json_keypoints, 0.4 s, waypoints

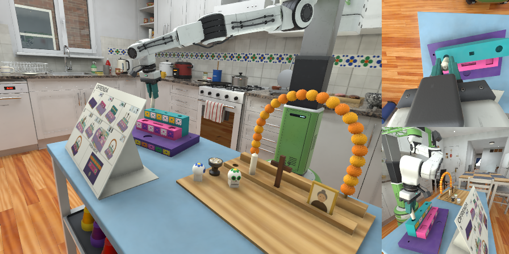R 679 -485 199, -24 -5 -97, -19 98 0, 19. Base. Camera 1300 370 375, -69 -65 -30, -70 71 6
{"arm": {"points": [708.1, -479.4, 315.6, 683.0, -504.3, 199.3, 675.6, -466.4, 199.3]}, "base": [0.0, 0.0, 0.000]}

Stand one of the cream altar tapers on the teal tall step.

{"arm": {"points": [724.2, -475.9, 306.9, 683.8, -494.3, 195.0, 679.9, -474.7, 194.9]}, "base": [0.2, 0.1, 0.000]}
